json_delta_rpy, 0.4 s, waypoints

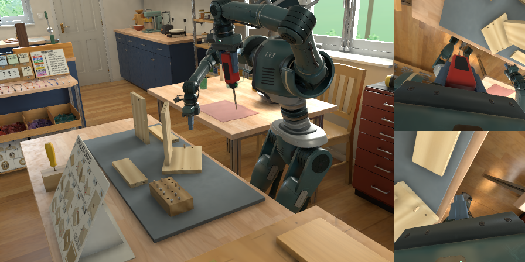R 345 -333 82, 4 -2 -100, -60 -80 -1, 0. L 309 119 463, -15 -4 -99, 39 -92 -2, 42. Base. Camera 783 1314 737, -25 -89 -37, -96 29 -5

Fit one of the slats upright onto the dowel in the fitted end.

{"right": {"position": {"x": -0.1, "y": 0.5, "z": 0.1}}, "left": {"position": {"x": 0.0, "y": 0.6, "z": 0.9}, "rotation": {"roll": -0.1, "pitch": 0.0, "yaw": 0.0}, "grip": 0.29}, "base": {"forward": 1.5, "left": -10.7, "turn_left": -4.0}}
